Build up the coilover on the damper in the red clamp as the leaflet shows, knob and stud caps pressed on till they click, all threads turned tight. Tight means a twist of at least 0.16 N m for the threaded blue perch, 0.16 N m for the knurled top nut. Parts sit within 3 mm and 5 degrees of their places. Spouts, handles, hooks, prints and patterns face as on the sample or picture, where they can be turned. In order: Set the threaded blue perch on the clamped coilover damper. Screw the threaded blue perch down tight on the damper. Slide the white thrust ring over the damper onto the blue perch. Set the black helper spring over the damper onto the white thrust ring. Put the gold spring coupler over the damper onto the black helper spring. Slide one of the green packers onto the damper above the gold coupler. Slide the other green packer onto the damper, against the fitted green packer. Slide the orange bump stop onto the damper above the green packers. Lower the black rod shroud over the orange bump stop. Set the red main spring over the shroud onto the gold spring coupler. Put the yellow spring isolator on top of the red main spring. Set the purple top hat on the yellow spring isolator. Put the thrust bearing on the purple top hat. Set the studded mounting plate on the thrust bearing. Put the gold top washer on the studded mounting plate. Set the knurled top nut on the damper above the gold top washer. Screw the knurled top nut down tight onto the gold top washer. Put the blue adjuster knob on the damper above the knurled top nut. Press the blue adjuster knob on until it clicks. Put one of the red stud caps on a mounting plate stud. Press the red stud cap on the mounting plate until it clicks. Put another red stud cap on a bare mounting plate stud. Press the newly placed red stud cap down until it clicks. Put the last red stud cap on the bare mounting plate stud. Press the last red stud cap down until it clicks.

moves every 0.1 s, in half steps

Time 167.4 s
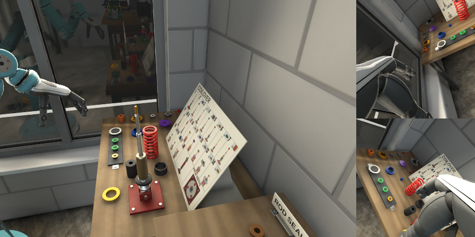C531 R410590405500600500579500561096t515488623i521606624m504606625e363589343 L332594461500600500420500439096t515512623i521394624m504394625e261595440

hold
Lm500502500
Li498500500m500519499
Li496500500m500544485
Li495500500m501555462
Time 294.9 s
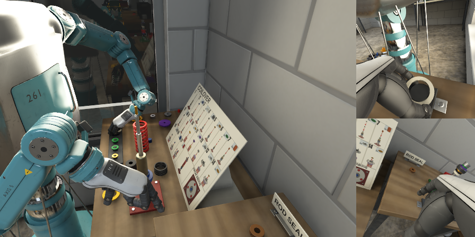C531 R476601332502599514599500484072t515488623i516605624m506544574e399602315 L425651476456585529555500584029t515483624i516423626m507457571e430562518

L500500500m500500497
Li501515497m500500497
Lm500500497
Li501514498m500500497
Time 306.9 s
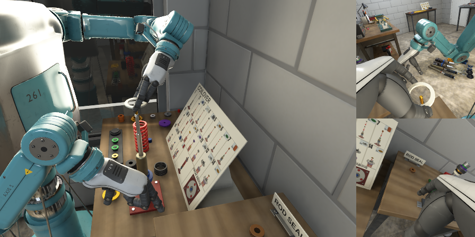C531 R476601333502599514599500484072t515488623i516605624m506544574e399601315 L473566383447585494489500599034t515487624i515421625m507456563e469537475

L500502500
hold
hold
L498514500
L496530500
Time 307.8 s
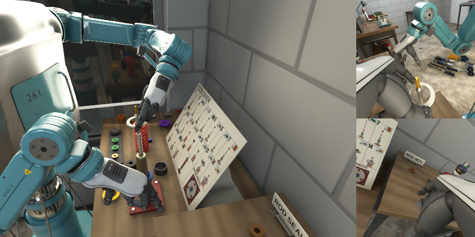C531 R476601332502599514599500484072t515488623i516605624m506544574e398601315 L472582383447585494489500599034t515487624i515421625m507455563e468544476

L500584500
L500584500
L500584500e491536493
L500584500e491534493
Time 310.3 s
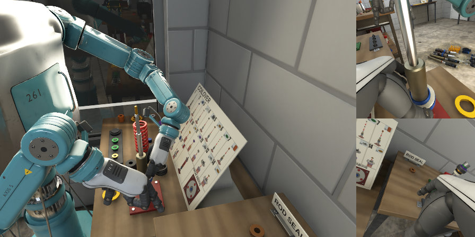C531 R476601332502599514599500484072t515488623i516605624m506544574e398601315 L472629383448585494489500599042t515492624i515415625m507455564e461568468

Lt500503500m500501506
Lm500500506
Lm500500506
Lm500500505
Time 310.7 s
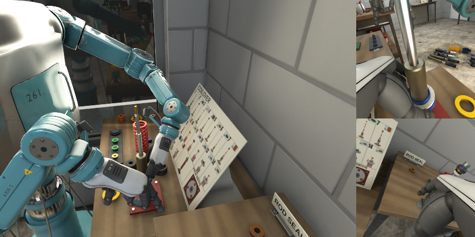C531 R476601332502599514599500484072t515488623i516605624m506544574e398601315 L472629383448585494489500599044t515494624i515413625m507456572e461568468

hold
hold
L512480501
L527458503
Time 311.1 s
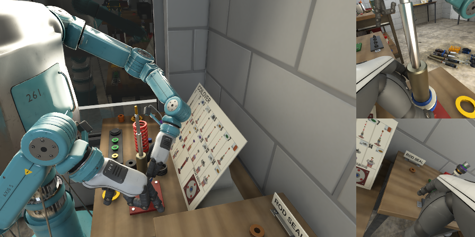C531 R476601332502599514599500484072t515488623i516605624m506544574e398601315 L474626383448585494489500599044t515494624i515413625m507456574e462568468

L539440508500498500500
L544438517500494500500
L541466546502484498500
L533500577502472498500e485488580
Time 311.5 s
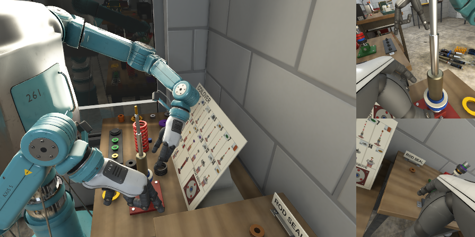C531 R476601332502599514599500484072t515488623i516605624m506544574e398601315 L483617390449586490480500598044t515494624i515413625m507456574e463562473

L529514599498466502500e473496596
L528514606497466506500e464500591
L526528602497468506500e458508577
L520548592498468504500e457514561
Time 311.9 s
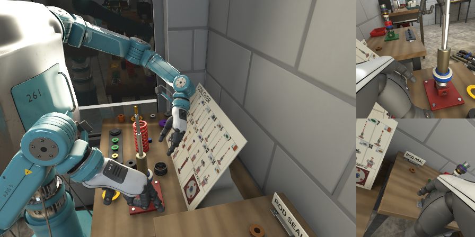C531 R476601332502599514599500484072t515488623i516605624m506544574e399602315 L488622411451584476457500590044t515494624i515413625m507456574e456562491

L514570575500472502500
L510578555502476498500
L506568536504482496500
L505546524504488496500
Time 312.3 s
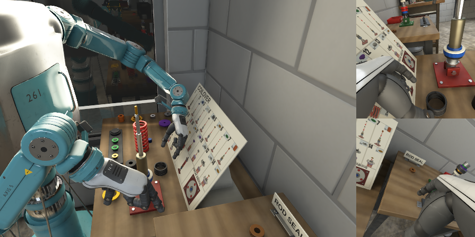C531 R476601332502599514599500484072t515488623i516605624m506544574e399601315 L491636421456584469443500582044t515494624i515413625m507456574e449567497

L504524514502494498500
L500508504
hold
hold
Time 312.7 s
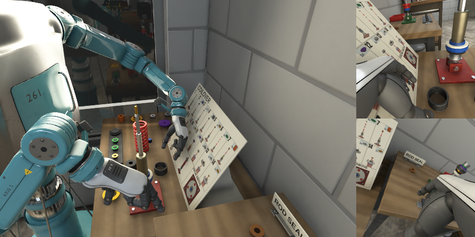C531 R476601332502599514599500484072t515488623i516605624m506544574e399601315 L491638422457585469442500581044t515494624i515413625m507456574e448569498

hold
L489514489
L479528478
L473536475
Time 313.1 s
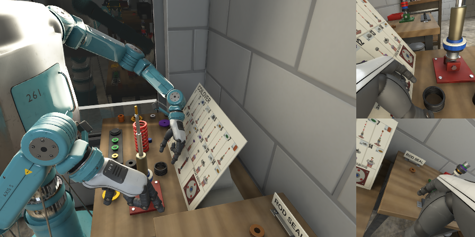C531 R476601332502599514599500484072t515488623i516605624m506544574e399601315 L489641420457585469442500581044t515494624i515413625m507456574e448570497

L475536477
L480534480
L485532488e499512488
L489528491
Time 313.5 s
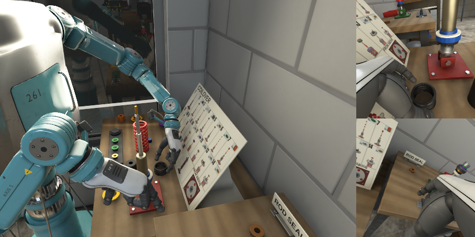C531 R476601332502599514599500484072t515488623i516605624m506544574e399601315 L484649416457585469442500581044t515494624i515413625m507456574e447574494

L491524493
L493516495
hold
L500500500
Lt500497500i500503500
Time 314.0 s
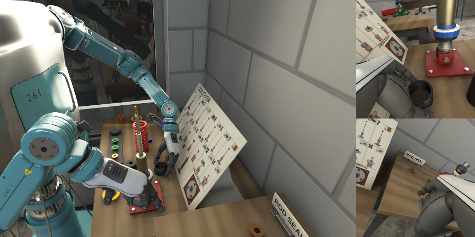C531 R476601332502599514599500484072t515488623i516605624m506544574e399601315 L483651415457585469442500581044t515494624i515413625m507456574e446576492

Lt500495500i500505500
hold
Lt500496500i500505500
Lt500496500i500505500
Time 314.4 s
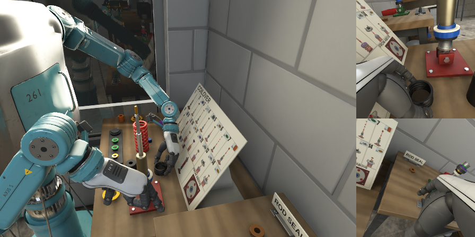C531 R476601332502599514599500484072t515488623i516605624m506544574e399601315 L483651415457585469442500581036t515488624i515419625m507456574e446576492

Li500505500
Lt500496500i500505500
Lt500496500i500505500
Lt500501500i501500500
Lt501495499i501506499
Lt501489499i501512498m500500497
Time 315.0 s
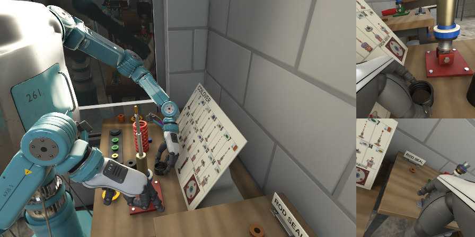C531 R476601332502599514599500484072t515488623i516605624m506544574e399601315 L483651415457585469442500581030t515485624i515424625m507456574e446576492

Lt501484498i501516497
Lm500500497
Lt501483497i502516497m500500497
Lm500500497
Lm500500497
Lt501484498m500500497
